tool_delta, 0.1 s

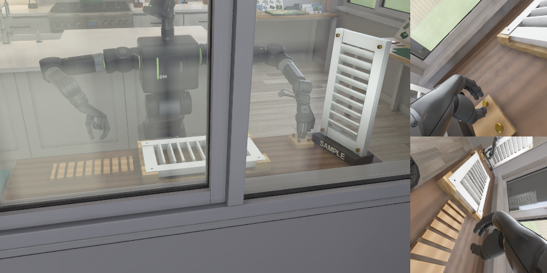R -425 710 1417, 2 91 -42, 100 0 5, 23, tips 15 28 125, 24 65 125, 6 66 126, -10 40 66, -22 39 59. L 452 808 1654, 0 100 0, -5 0 100, 23, tips 15 -28 125, 23 -66 125, 7 -66 125, -10 -40 67, -21 -39 60. Base. Camera 1653, 1 45 89, 100 -1 0

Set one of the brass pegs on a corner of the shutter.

R500500500500500500501t499499500i500500500m500500500r500500500l501500499 L501500502500500500499t500500500i500500500m500500500r500500500l500500500 B500500500
